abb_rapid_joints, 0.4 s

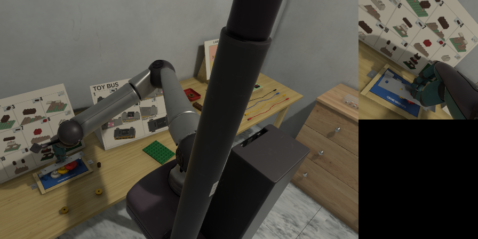R joints 21 83 67 107 50 -69 -79, 528 208 864, 0 0 -100, 100 -1 0, 1, tips 15 37 124, 24 52 126, 6 54 125, -10 42 56, -22 41 51. Torso joints 756. Base. Camera -192 380 1621, 53 -59 -61, -66 -74 14
MoveAbsJ [21.3,83.3,67.4,107.4,49.9,-68.6,-79.0], vmax, fine, tool0;
g_MoveTo 1.0;
Set_thumb [14.5,36.9,124.1];
Set_index [24.4,52.1,125.9];
Set_middle [5.7,53.6,125.1];
Set_ring [-9.8,42.0,55.9];
Set_little [-21.8,41.4,50.7];
Set_torso [756.3];
Set_base [0.0,0.0,0.0];

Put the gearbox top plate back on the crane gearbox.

MoveAbsJ [20.9,83.7,66.9,104.1,50.0,-66.4,-81.0], vmax, fine, tool0;
g_MoveTo 0.0;
Set_thumb [16.6,53.3,118.2];
Set_index [21.9,43.4,122.6];
Set_middle [5.1,45.7,120.9];
Set_ring [-9.9,42.2,55.8];
Set_little [-21.4,41.4,50.6];
Set_torso [754.7];
Set_base [0.0,0.1,0.0];
